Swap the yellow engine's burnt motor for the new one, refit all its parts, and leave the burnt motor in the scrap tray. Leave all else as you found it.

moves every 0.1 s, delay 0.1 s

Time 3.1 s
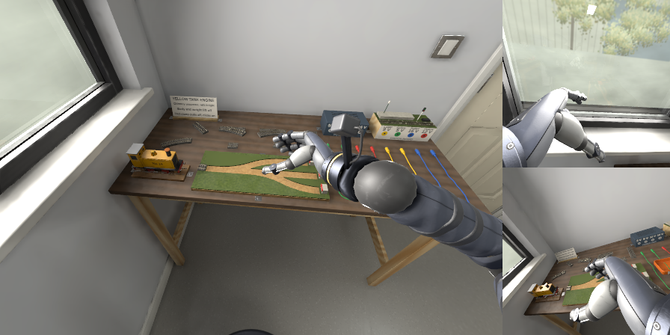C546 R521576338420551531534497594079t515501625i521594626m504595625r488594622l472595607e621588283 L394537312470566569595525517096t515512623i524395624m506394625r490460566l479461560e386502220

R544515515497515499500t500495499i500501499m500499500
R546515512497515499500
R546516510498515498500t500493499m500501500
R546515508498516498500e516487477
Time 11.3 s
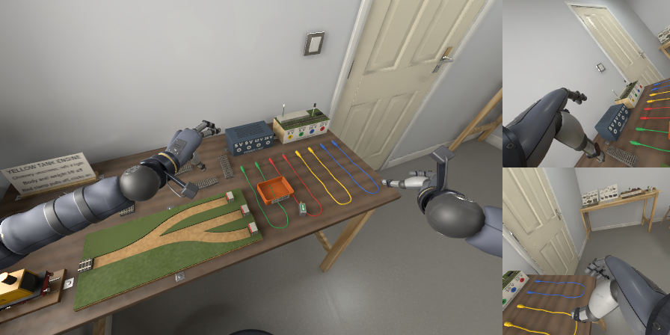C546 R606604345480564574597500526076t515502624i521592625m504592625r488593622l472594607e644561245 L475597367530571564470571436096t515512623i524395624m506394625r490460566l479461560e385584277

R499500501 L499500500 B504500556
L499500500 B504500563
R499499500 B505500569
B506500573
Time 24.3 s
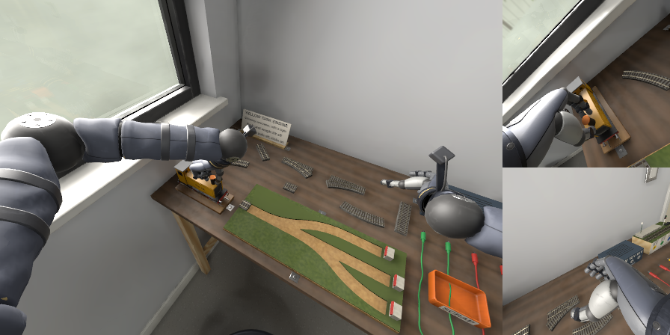C546 R606605345480564574597500526076t515502624i521592625m504592625r488593622l472594607e644561245 L475623361500600500576500435022t515472625i523435626m506435625r490460566l479461559e425551316

L500499500500553499500e459489481
L500500500500553499500
L499500499500553500500e464493478
L499500500500548500500
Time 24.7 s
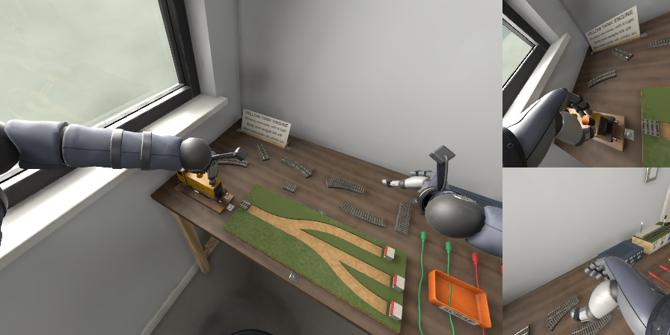C546 R606604345480564574597500526076t515502624i521592625m504592625r488593622l472594607e644561245 L475623360499600499504499400022t515472625i523435626m506435625r490460566l479461559e408546308

L500499501500542499500
L500500501499538499500e490489491
L499500501500532499500
L499499502500527499500
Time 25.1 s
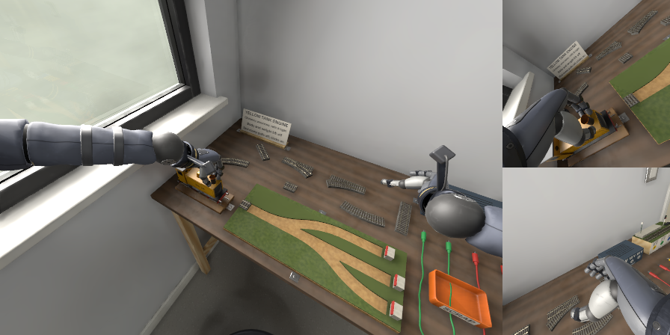C546 R606604345480564574597500526076t515502624i521592625m504592625r488593622l472594607e644561245 L475622360499600499444499417022t515472625i523435626m506435625r490460566l479460559e399542301

L499499502500525500500
L500499502500525500500e494518498
L500500501500527500500e494535499
Re500501500 L499501500500531500500e497541499
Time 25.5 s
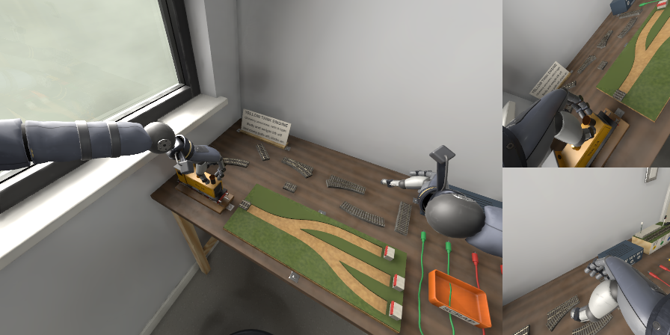C546 R606604345480564574597500526076t515502624i521592625m504592625r488593622l472594607e644561245 L475622361499600500416499445022t515472625i523435626m506435625r490460566l479460559e398544301

L500500500500533500500e503539502
L500500500500537499500e513536507
L500501499500546500500
L500501500500552500500
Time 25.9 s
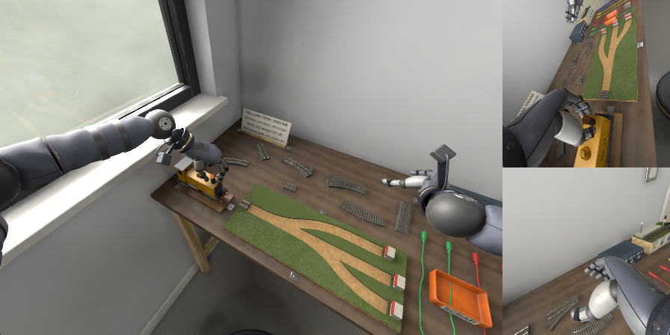C546 R606604345480564574597500526076t515502624i521592625m504592625r488593622l472594607e644561245 L475622361500600499400500496022t515472625i523435626m506435625r490460566l479460559e400561302

L501501500500554500500
L501500500501554500500t500494500i500506500m500504501
L501499500501554501500e557494524
L500498500500544501500i500506500m500504500
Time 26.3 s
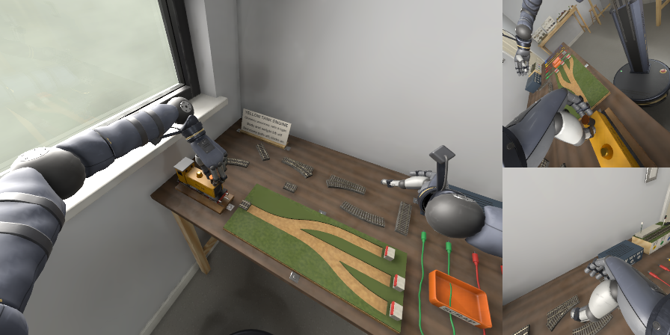C546 R606604345480564574597500526076t515502624i521592625m504592625r488593622l472594607e644561245 L475623360501600500429501571017t515469625i523438626m506437625r490460566l479460559e419565312

L500498500500523501500t500499500i500506500m500506500
Li500506500m500506500
Li500507500
L499500501501489501500t500499499i500501499m500506499
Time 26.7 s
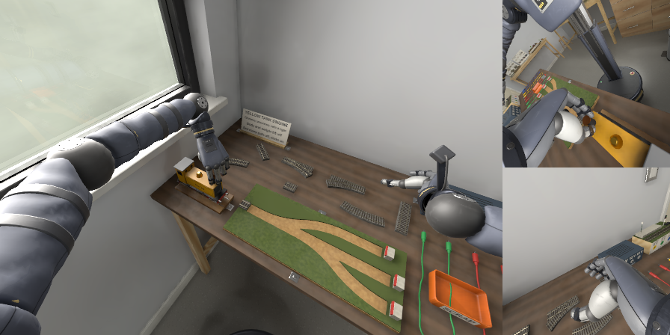C546 R606604345480564574597500526076t515502624i521592625m504592625r488593622l472594607e644561245 L475622360501600499454501589011t515469625i524443626m506443626r490460566l479460559e431564316

L499500501501468501500t501494499i499504499m500502499e466502490
L499500501500452501500t501487497i498507497m500504498r500500498l500500499
L498500501500446500500t502481494i498511496m500506496r500500497l500500497e446499478
L498500500501446500500t502481493i498512495m500508495
